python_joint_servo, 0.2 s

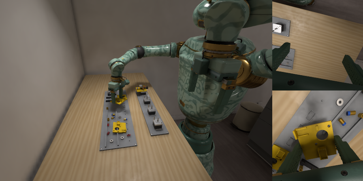R joints 95 21 -94 80 -119 93 -112, 562 -78 68, 3 11 -99, 60 79 10, 67. L joints 23 134 4 129 164 -93 58, 317 339 307, 0 0 -100, 0 100 0, 110. Torso joints 282. Base. Camera 567 620 495, -16 -87 -47, -99 17 1
right.servo_j([1.659, 0.375, -1.639, 1.390, -2.080, 1.617, -1.960])
right.gripper.move(0.067)
left.servo_j([0.401, 2.347, 0.070, 2.247, 2.861, -1.624, 1.006])
left.gripper.move(0.110)
torso.move(0.282)
base.move(0.000, 0.000, 0.000)

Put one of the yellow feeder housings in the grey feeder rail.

right.servo_j([1.717, 0.383, -1.649, 1.505, -2.069, 1.670, -1.965])
right.gripper.move(0.056)
